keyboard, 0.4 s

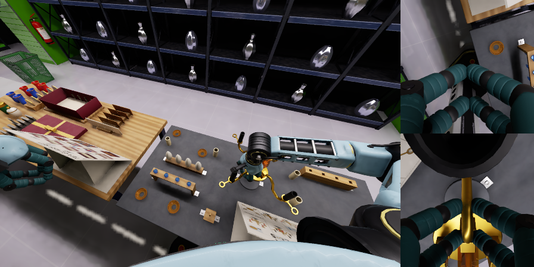R 208 566 253, 11 99 6, -42 -1 91, 4, tips 18 -10 130, 19 10 130, -19 11 130, -19 -11 130. L -415 337 143, 0 100 0, 62 0 79, 0, tips 19 6 130, 19 -7 131, -19 -4 130, -19 9 131. Base. Head -10 50. Camera 736, 0 77 64, 100 0 0

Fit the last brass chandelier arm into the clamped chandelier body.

R> z2 thumb -1 -21 10 index 1 32 21 middle 1 28 15 ring 1 -27 13
